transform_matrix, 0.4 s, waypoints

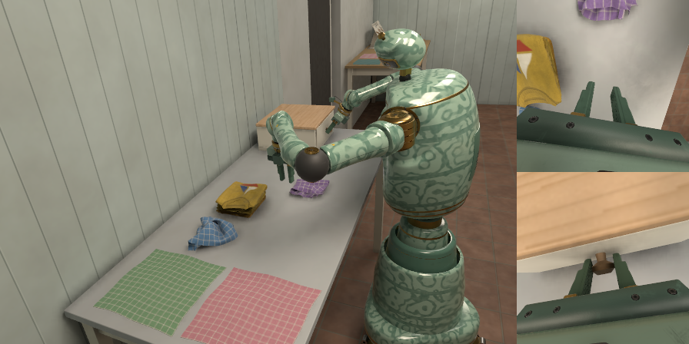R 508 -445 856, 58 1 -81, 1 -100 0, 34. L 453 262 932, -2 -8 -100, -98 20 0, 28. Base. Camera -47 1391 1558, 43 -79 -43, -90 -43 -9
right matrix: 0.813 0.008 0.582 0.508 0.004 -1.000 0.008 -0.445 0.582 -0.005 -0.813 0.856; gripper: 0.034
left matrix: -0.199 -0.980 -0.019 0.453 -0.976 0.200 -0.084 0.262 0.086 0.002 -0.996 0.932; gripper: 0.028
base: 0.000 0.000 0.000

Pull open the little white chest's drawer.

right matrix: 0.816 0.005 0.578 0.489 0.005 -1.000 0.001 -0.446 0.578 0.002 -0.816 0.855; gripper: 0.000
left matrix: -0.199 -0.980 -0.018 0.452 -0.976 0.200 -0.084 0.262 0.086 0.001 -0.996 0.932
base: 0.000 0.000 -0.001
